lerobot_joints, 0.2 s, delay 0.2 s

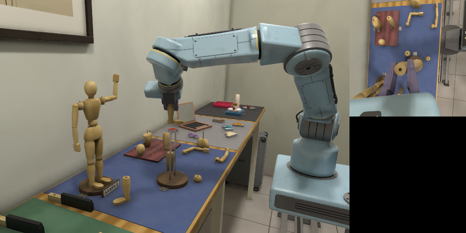R joints -82 52 -70 79 -21 100 -116, 482 302 1064, 15 -60 -79, -97 -23 -1, 21. Torso joints 481. Base. Camera 159 1008 1223, 40 -88 -24, -91 -42 2
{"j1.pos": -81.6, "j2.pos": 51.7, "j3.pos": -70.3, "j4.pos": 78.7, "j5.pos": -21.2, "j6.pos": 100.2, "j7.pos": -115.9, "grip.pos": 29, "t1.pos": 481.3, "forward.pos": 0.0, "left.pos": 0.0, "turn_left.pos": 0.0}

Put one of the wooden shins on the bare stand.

{"j1.pos": -77.5, "j2.pos": 56.5, "j3.pos": -67.8, "j4.pos": 63.7, "j5.pos": -29.5, "j6.pos": 125.5, "j7.pos": -116.6, "grip.pos": 0, "t1.pos": 481.6, "forward.pos": 0.0, "left.pos": 0.2, "turn_left.pos": 0.0}
